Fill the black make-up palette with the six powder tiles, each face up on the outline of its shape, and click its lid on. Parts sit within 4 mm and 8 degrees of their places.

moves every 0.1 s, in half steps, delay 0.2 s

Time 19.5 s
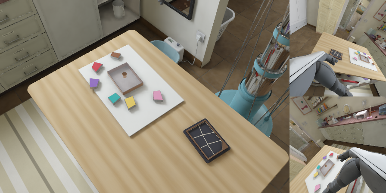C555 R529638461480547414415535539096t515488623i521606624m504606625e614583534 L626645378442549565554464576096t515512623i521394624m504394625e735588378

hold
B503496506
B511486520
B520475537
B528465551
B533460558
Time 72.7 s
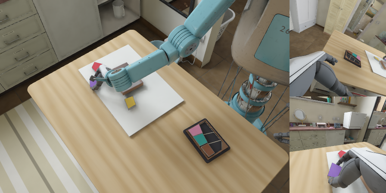C555 R446701407440580500499500600027t515518624i515575625m507544572e536655420 L619680349434549557544464582096t515512623i521394624m504394625e732654364

R548468479500484500500m500500497
R556476476500474500500m500500497
R553484479502466501500
R545492482500462500500m500500497e542530556
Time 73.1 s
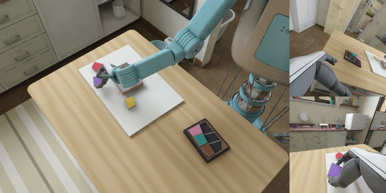C555 R455694403440580493489500599026t515518624i515575625m507544568e545662424 L619680349434549557544464582096t515512623i521394624m504394625e732654364

R538494485500460500500
R536494486500460500500
R536496486500462500500
R536496484500462500500
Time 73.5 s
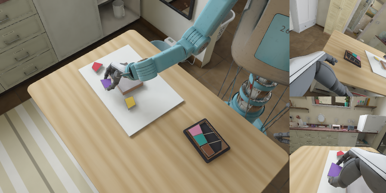C555 R464692399445580477461500592026t515518624i515575625m507544565e553668436 L619680349434549557544464582096t515512623i521394624m504394625e732653364

R536496484500460500500
R534496485500460500500e516502559
R533496487500462500500e511498561
R534498485500462500500
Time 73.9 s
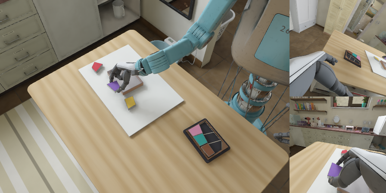C555 R471691396452580463439500579026t515518624i515575625m507544565e557669445 L619680349434549557544464582096t515512623i521394624m504394625e732653364

R535498484498462499500
R535498484498460499500
R534498485500460500500
R534498485500462500500e493482555
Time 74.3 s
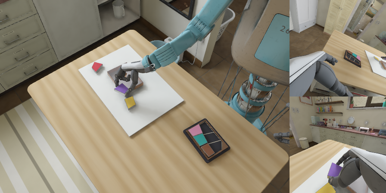C555 R479691392465580451419500559026t515518624i515575625m507544565e560669456 L619680349434549557544464582096t515512623i521394624m504394625e732653364

R535498484500462500500e487478554
R535498484498460499500
R533498483498460499500
R532498484500462500500
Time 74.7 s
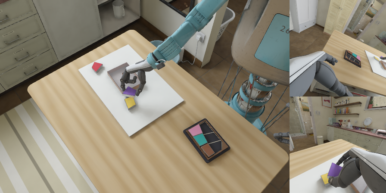C555 R487691388480580443406500533026t515518624i515575625m507544565e559665468 L619680349434549557544464582096t515512623i521394624m504394625e732653364

R533500483500462500500
R533500483500460500500
R535500484500460500500
R535500484498462499500e457458533
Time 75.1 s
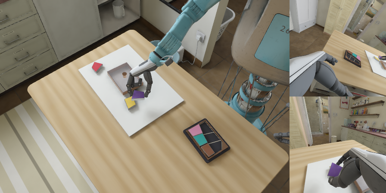C555 R495691384497580440400500505026t515518624i515575625m507544565e555660477 L619680349434549557544464582096t515512623i521394624m504394625e732653364

R534500481498462499500e452456526
R534500481500460500500
R534500481500460500500
R533500483500462500500
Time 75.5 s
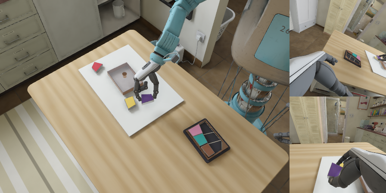C555 R504691380516580442404500473026t515518624i515575625m507544565e544649484 L619680349434549557544464582096t515512623i521394624m504394625e732653364

R534500481501462498500
R535500479501460498500
R533500478500460500500
R535500479498460499500
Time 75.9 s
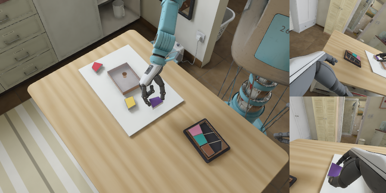C555 R511691376530580448414500450026t515518624i515575625m507544565e535641484 L619680349434549557544464582096t515512623i521394624m504394625e732653364

R536500480498460499500
R537500478500462500500
R536500477500462500500
R532500480500462500500
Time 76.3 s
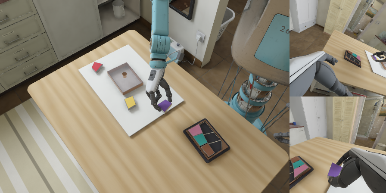C555 R520691372544580459432500427026t515518624i515575625m507544565e521629479 L619680349434549557544464582096t515512623i521394624m504394625e732653364

R531502482500462500500
R536502482503462499500
R539502479501460498500
R542502478498458499500
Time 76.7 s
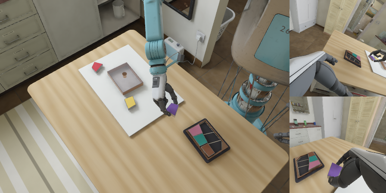C555 R526691368553580473455500411026t515518624i515575625m507544565e512620468 L619680349434549557544464582096t515512623i521394624m504394625e732653364

R540500477498458499500
R538500476500460500500
R537502478500462500500
R539504479500462500500
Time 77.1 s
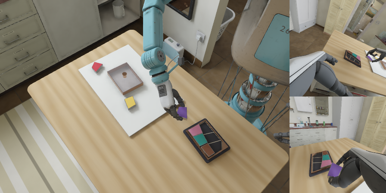C555 R536692364560580492487500401026t515518624i515575625m507544565e514631460 L619680349434549557544464582096t515512623i521394624m504394625e732653364

R539504479500460500500
R540504477500460500500
R541504475500462500500
R548506474500466500500
